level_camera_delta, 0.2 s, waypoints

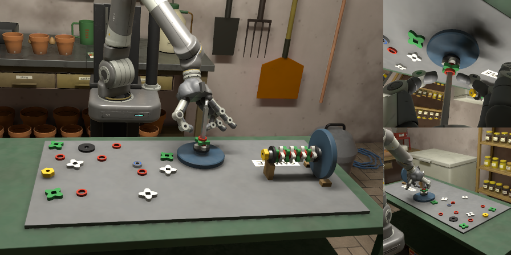R 78 608 1312, 19 83 -52, 87 10 48, 39, tips 0 -32 158, 30 122 159, 0 30 160, -30 122 159. Base. Camera 713, 4 41 91, 100 -9 0

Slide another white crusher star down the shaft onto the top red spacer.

R462498523500500500501t500500500i500503498m500500500r500503497 B500500500
